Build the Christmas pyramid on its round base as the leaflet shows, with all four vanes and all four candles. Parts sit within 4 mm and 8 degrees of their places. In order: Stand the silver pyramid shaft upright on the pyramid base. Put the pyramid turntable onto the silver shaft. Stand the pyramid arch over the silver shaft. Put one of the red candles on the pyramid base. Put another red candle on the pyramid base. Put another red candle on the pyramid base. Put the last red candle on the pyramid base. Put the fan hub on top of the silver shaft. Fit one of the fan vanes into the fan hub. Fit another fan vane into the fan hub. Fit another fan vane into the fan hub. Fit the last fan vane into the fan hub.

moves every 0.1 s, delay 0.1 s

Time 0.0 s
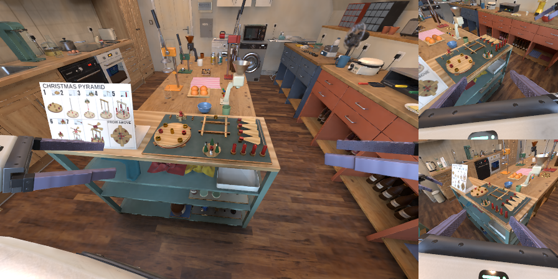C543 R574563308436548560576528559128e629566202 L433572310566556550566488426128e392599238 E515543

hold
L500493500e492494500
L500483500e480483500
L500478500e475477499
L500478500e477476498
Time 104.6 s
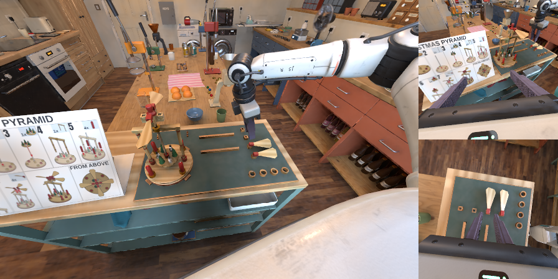C547 R542600352531595504512500401032e587519317 L399561258525556579597488478128e398586169 E479547

R504514501500501500500
R507520501
R507521501
R506519501
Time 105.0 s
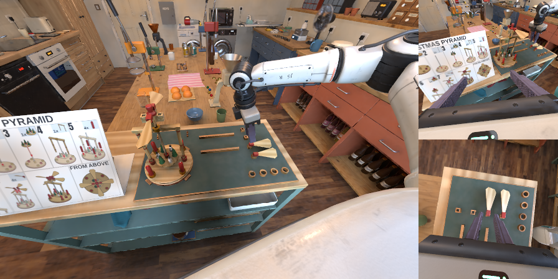C547 R545606352531595504511500401032e588522317 L399561258525556579597488478128e398586169 E479547

R506517501
R505515501
R504514500
R503510500500500501468
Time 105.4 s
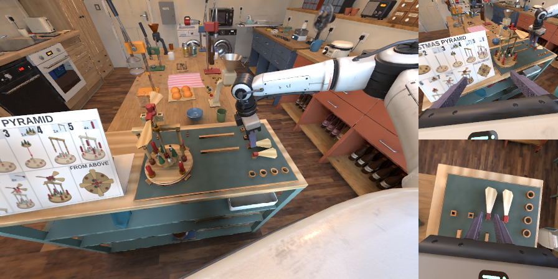C547 R547614352531595504511500401032e589525317 L399561258525556579597488478128e398586169 E479547

hold
hold
hold
hold
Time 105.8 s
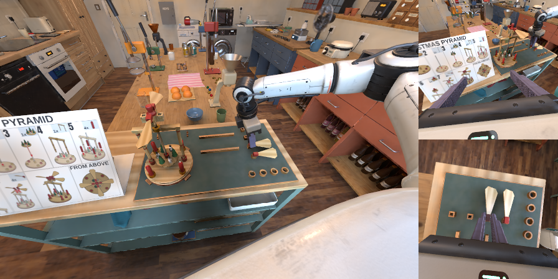C547 R547616352530595503511500401013e590527317 L399561258525556579597488478128e398586169 E479547

hold
R500495500
R500486500
R496478501500497500500
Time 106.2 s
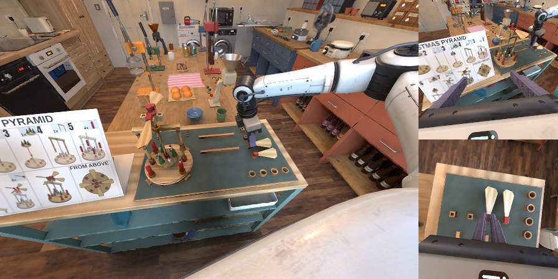C547 R548614352530595504511500401013e590526317 L399561258525556579597488478128e398586169 E479547

R490473502500493499500
R481468502500487499500e490483501
R471461503500480499500e484479502
R465458503500475499500e482479502
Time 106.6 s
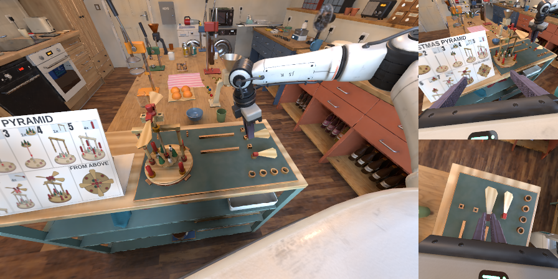C547 R541601353530595508527500404013e588521316 L399561258525557579597488478128e398586169 E479547

R464460502500471499500e483481501
R466463502500470500500e487483499
R469467501500470500500
R471471500500469500500
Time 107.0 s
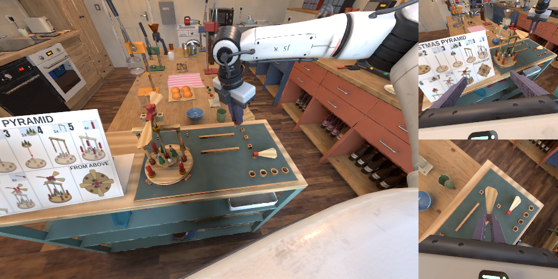C547 R526583354524595521566500425013e581512317 L399561258525557579597488478128e398587169 E479547

R472473500501469500500
R473475500501470500500
R474477499501469500500
R475478498500469500500
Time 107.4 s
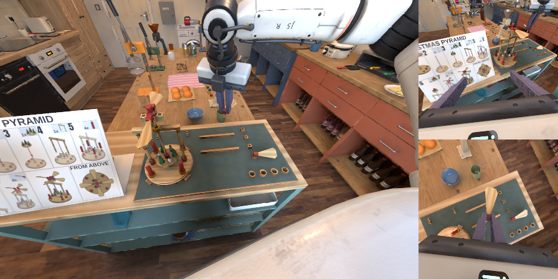C547 R513572354512594531593500463013e578508316 L399561258525556579597488478128e398586169 E479547

R475478498500469500500
R475479497501469500500e500494497
R475480496501469501500e500494497
R475480495501469500500
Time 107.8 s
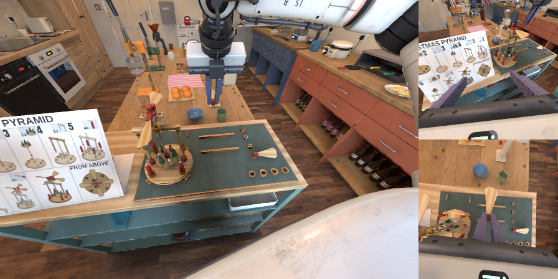C547 R502562353497594534599500511013e578505315 L399561258525557579597488478128e398586169 E479547

R474480494500469500500
R473481493500469501500
R472481492501469501500
R472481490501469501500
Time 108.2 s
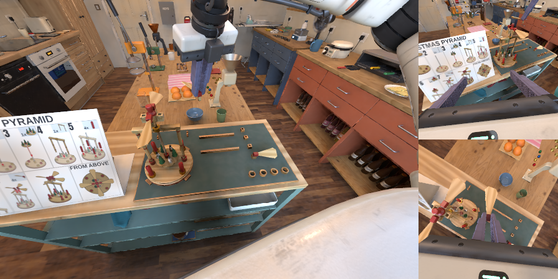C547 R490553350481594529583500556013e576505315 L399561258525556579597488478128e398586169 E479547

R470481489500469500500
R467481487500469500500
R464481485501470501500
R461484481501470501500
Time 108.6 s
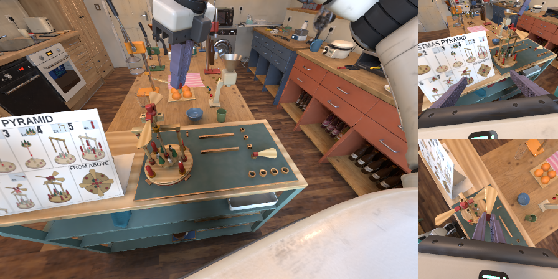C547 R476544345469594517548500588013e568505317 L399561258525557579597488478128e398586169 E479547

R456488476500469501500
R457500473500471501500
R464517474501476501500
R477525481501482501500
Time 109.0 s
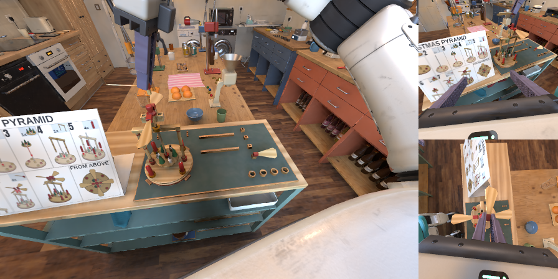C547 R458542334464593502505500600013e552505318 L399561258525557579597488478128e398586169 E479547

R489524490500487501500
R497517497499492501500
hold
hold
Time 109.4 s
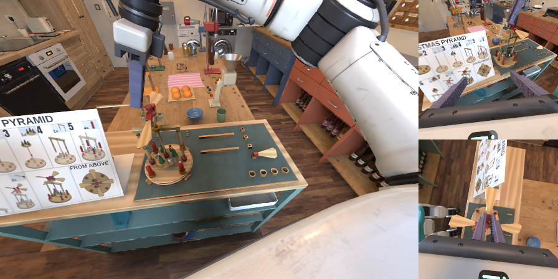C547 R453551330463593495488500599013e548511319 L399561258525557579597488478128e398586169 E479547

hold
R500500500
R500501500
R500503499
R499505499e501499500
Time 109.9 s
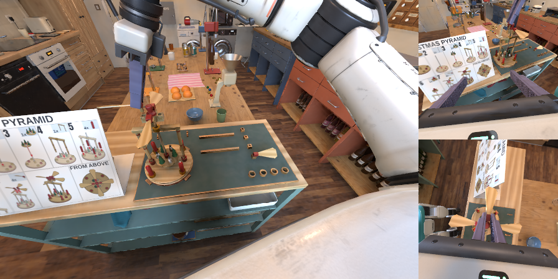C547 R453551330463593495488500599013e548511320 L399561258525556579597488478128e398586169 E479547

R499505500
R500504500
R501505500
R500505500
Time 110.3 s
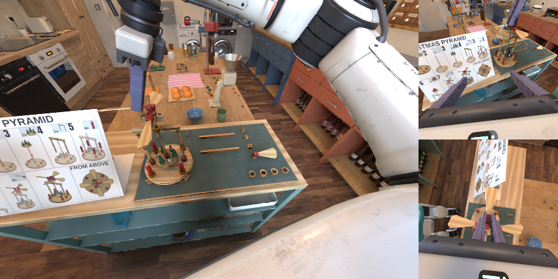C547 R453553330463593495488500599013e548512320 L399561258525556579597488478128e398586169 E479547

R500505500
R500505499
R500505500
R500504500
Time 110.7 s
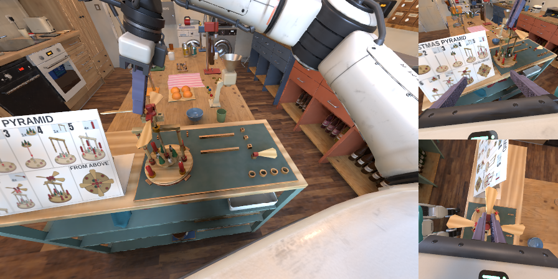C547 R453555330463593495488500599013e549513320 L399561258525556579597488478128e398586169 E479547

R500504500
R500504500
hold
R500500500501500500500
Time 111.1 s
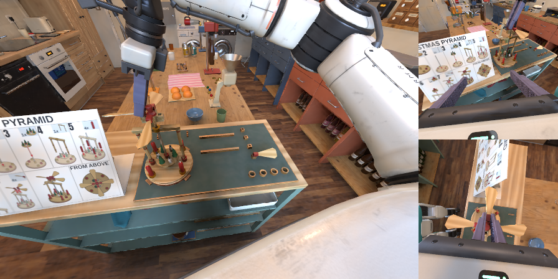C547 R453557330463593495488500599013e549514320 L399561258525556579597488478128e398586169 E479547

hold
hold
R500500500500500500512
hold
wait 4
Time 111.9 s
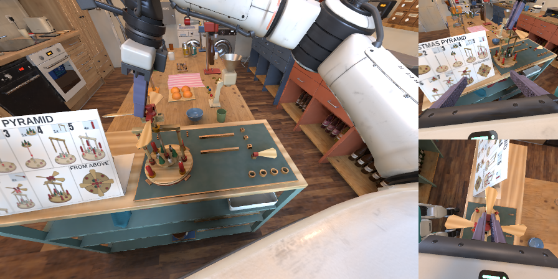C547 R453557330463593496488500599013e549513320 L399561258525556579597488478128e398586169 E479547

hold
hold
R502494501
R506484501
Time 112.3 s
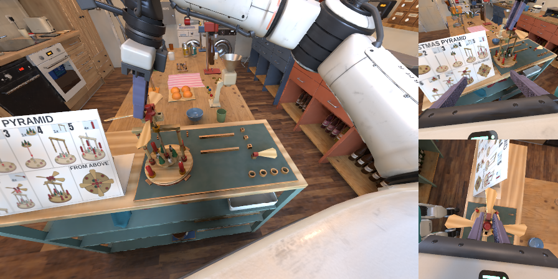C547 R453557330463593496488500599025e549513320 L399561258525556579597488478128e398586169 E479547

R512480501
R519483502
R531491504
R545501505
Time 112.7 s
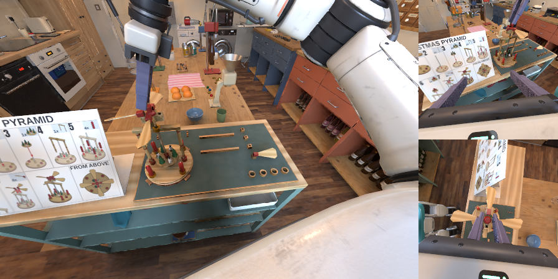C547 R458550330463593496488499599025e553511320 L399561258525556579597488478128e398586169 E479547

R554510506499500501500
R556515506
R556518506499500501507e555515491
R555521505
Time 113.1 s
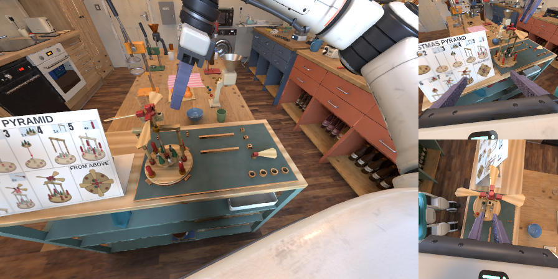C547 R480553333462592496488499599025e575516320 L399561258525556579597488478128e398587169 E479547

R554523505500500501500
R553525506
R552526506499499501500
R551528505
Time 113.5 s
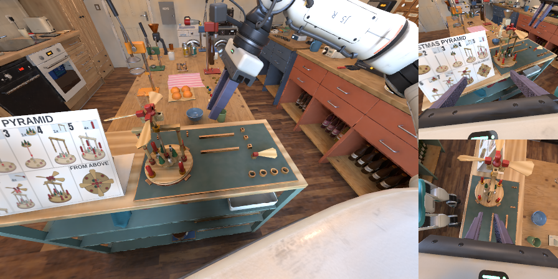C547 R505563335460591496489499599032e599525312 L399561258525556579597488478128e398586169 E479547

R551530504499500500500
R550532504
R548534504500500500500
R546536505
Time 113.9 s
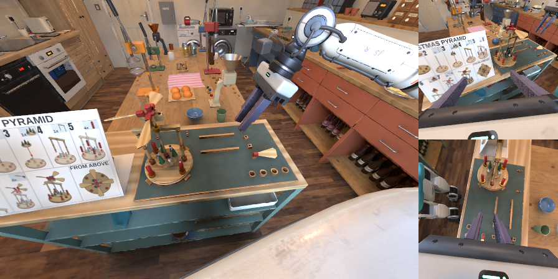C547 R527576337458591495488500599032e616533299 L399561258525556579597488478128e398586169 E479547

R544537504
R542538503
R535534503
R525526502
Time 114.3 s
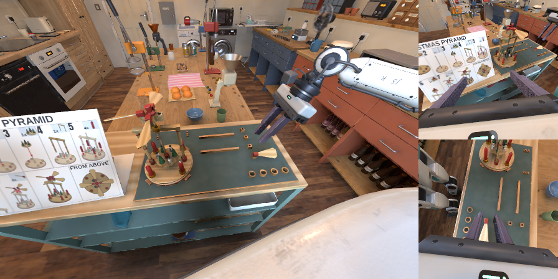C547 R547593338458591495488500599032e625537286 L399561258525556579597488478128e398586169 E479547

R515516501
hold
R501501501
hold
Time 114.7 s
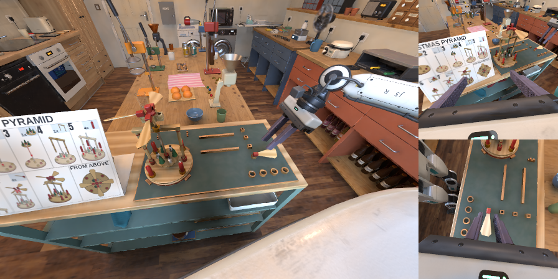C547 R555601339458591495488500599032e627537282 L399561258525556579597488478128e398586169 E479547

hold
R496508500
R492517499
R490520499
